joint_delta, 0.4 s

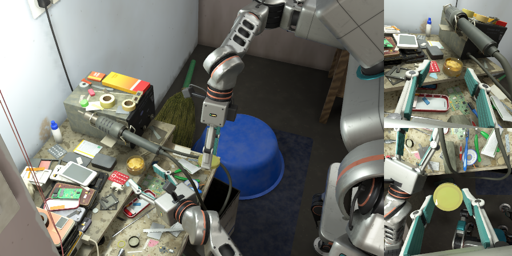R joints 133 5 -88 94 -114 90 -121, 583 123 217, 0 30 -95, 7 -95 -30, 59. L joints 48 38 -28 114 30 -27 -158, 753 188 123, 84 -49 -22, -50 -86 1, 74. Torso joints 55. Camera 393 802 1036, 24 -66 -71, -94 -34 1

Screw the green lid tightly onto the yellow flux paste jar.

R596386414410556604214491 L508452458430358599537500
